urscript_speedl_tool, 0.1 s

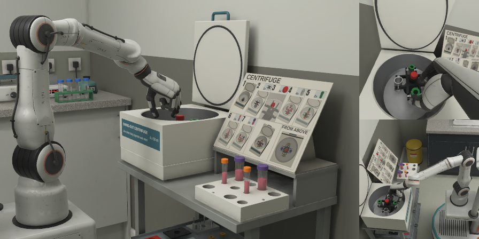R -57 319 1782, -2 93 35, 100 0 7, 25, tips 21 35 176, 22 100 178, 9 61 104, -14 56 92, -30 56 83. Base. Camera 531, 0 19 98, 100 0 0

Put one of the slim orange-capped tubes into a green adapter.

speedl(in_tool([-0.007, 0.019, -0.111, 0.00, 0.00, 0.00]), a=5)
rq_move(209)
set_thumb([0.000, 0.000, 0.000])
set_index([0.000, 0.000, 0.000])
set_middle([0.000, 0.000, 0.000])
set_ring([0.000, 0.000, 0.000])
set_little([-0.005, -0.001, 0.010])
set_base([0.000, 0.000, 0.00])
